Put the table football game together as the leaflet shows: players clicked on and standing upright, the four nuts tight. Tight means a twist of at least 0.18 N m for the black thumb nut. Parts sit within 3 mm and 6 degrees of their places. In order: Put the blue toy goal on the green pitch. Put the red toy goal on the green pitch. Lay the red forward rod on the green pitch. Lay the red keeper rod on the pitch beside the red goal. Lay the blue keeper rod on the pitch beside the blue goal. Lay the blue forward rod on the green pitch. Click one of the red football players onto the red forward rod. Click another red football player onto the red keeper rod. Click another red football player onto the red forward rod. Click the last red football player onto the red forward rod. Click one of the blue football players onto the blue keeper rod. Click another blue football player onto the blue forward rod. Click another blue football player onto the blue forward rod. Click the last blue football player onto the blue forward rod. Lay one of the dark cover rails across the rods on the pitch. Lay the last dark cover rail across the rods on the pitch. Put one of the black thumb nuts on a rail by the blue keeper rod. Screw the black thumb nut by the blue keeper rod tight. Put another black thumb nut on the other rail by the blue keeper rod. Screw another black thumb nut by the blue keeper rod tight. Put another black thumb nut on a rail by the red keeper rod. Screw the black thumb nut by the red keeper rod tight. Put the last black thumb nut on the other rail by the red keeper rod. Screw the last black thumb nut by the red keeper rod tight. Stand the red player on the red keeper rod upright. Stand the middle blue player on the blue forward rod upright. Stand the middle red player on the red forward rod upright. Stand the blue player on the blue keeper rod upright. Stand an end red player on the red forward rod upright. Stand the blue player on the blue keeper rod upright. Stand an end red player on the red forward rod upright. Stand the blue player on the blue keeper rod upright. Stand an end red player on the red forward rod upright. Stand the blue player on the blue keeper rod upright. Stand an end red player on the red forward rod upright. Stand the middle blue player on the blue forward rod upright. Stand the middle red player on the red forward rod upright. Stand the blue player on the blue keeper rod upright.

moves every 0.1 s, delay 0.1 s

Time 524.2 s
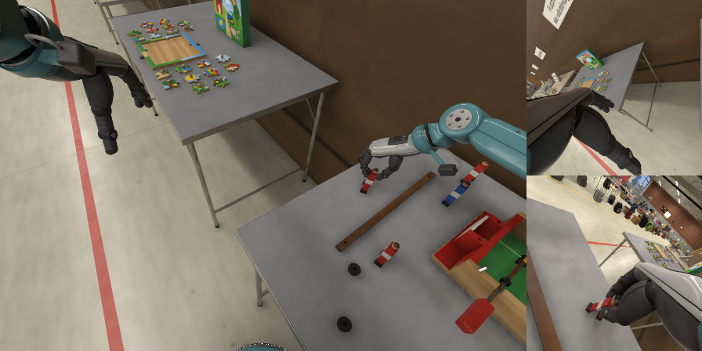C551 R575617354500600500412500548016t515529625i521560626m504559626e615556277 L449555329500600497492497400096t515512623i521394624m504394625e385539285

Rt501511497i499495498m500499498
Rt501517495i499491497m500497498
R502493499500499500500i499490497m501495498
R504479497500498500500i500489496
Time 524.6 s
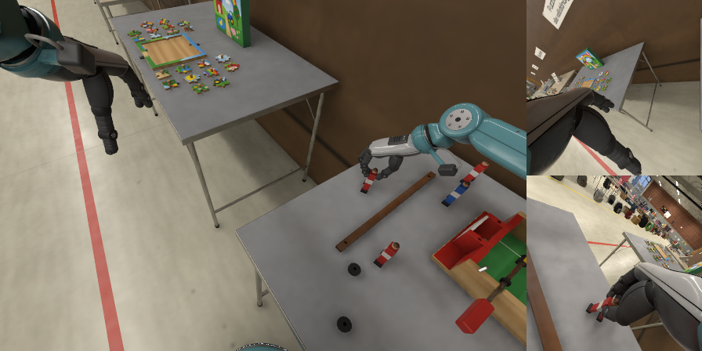C551 R576616354500600500412500548013t515532624i521560625m504560625e615556277 L449555329500600497492497400096t515512623i521394624m504394625e385539285

R512469489500494500500
R524467477500488500500e519482485
R535472468500483500500i499490497
R541479463500480500500
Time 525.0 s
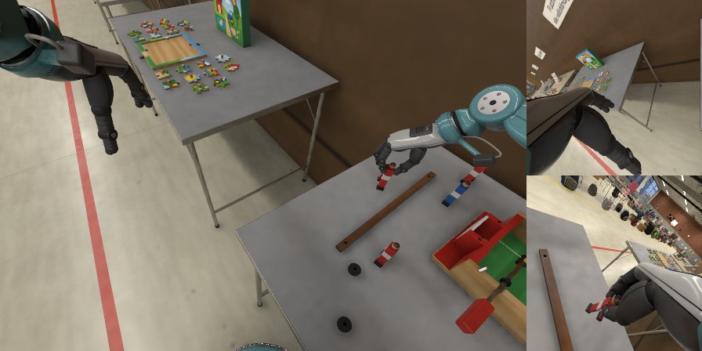C551 R585604346501600501406500534013t515532624i522559625m505560625e622549271 L449555329500600497492497400096t515512623i521394624m504394625e385539285

R542485460499479501500
R543488460499479500500
R544488460499478500500
R544489459499478500500
